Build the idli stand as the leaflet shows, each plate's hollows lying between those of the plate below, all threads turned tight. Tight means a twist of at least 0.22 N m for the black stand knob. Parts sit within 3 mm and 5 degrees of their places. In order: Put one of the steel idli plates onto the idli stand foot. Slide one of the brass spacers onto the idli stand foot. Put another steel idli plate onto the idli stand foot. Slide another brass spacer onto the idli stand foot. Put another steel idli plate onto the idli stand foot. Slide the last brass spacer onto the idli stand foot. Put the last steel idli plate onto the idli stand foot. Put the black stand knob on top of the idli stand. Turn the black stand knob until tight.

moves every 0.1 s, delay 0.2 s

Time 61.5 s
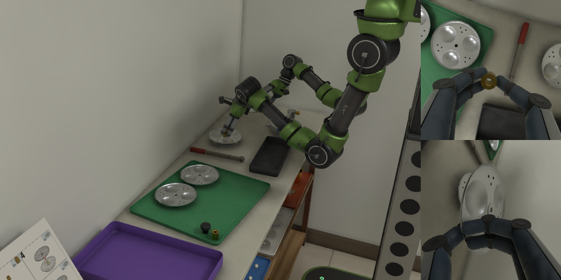C527 R555698746419542460462409482000t500472647i512477614m488478615e646682701 L518698671463593508522501598011t500514645i512486647m488485646e598681598

L511478572501508500500
L510478572501508500500
L510478572501508500500
L509479568501508500500
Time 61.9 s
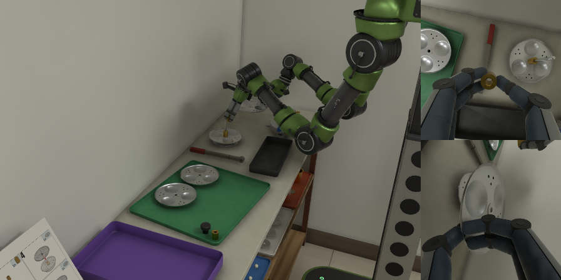C527 R555698746419542460462409482000t500472647i512477614m488478615e646682701 L522691694464593511530501595011t500514645i512486647m488485646e591676611

L507485549
L505491527
hold
hold
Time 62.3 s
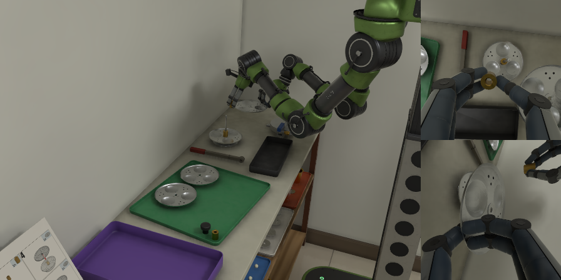C527 R555698746419542460462409482000t500472647i512477614m488478615e646682701 L526686714465593514537500593011t500514645i512486647m488485646e586668625

hold
hold
Lt500492497i500511496m500508497
hold
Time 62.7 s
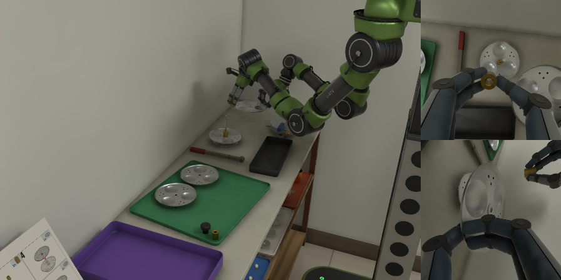C527 R555698745419542460462409482000t500472647i512477614m488478615e646682701 L526685715465593514538500593011t500514645i512486647m488485646e586667626

R500499499
R499499498
L500498497
hold
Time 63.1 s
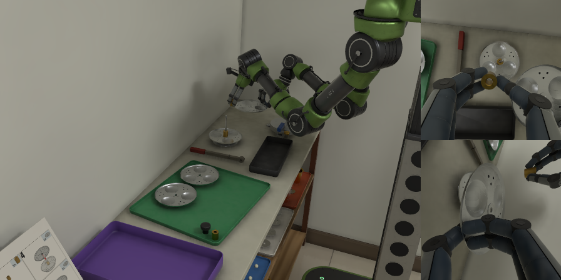C527 R555698746419542460462409482000t500472647i512477614m488478615e646682701 L526685716465593514538500593011t500515645i512487647m488486646e586667626

hold
L501499499
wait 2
R484499490
R467499481
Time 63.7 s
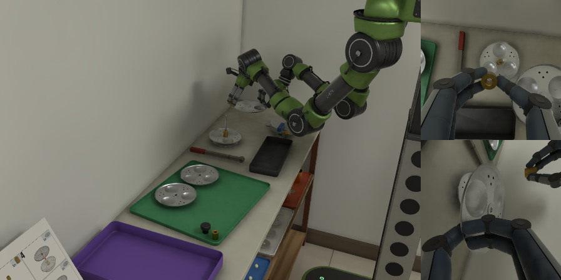C527 R554698746419542460462409482000t500472647i512477614m488478615e646682701 L526685715465593514538500593011t500515645i512487647m488486646e586667626

R453499473
R448500470500499500500 L500499498
R447500469
R450499470
